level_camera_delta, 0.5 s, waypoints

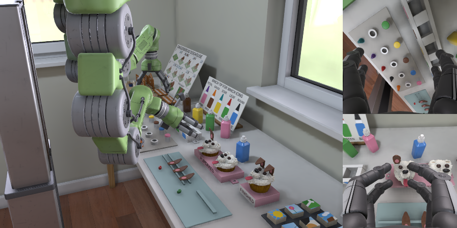R 79 511 1125, 76 58 29, 36 0 -93, 29, tips 18 -23 146, 18 23 146, -18 23 146, -18 -22 146. L -99 471 1494, 0 100 0, 99 0 -16, 126, tips 18 74 147, 18 -74 147, -18 -74 147, -18 74 147. Base. Camera 639, -1 37 93, 100 2 0

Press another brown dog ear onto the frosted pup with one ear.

R464519478479500553501t500500500i500500500m500500500r500500500 L500500500 B500500500
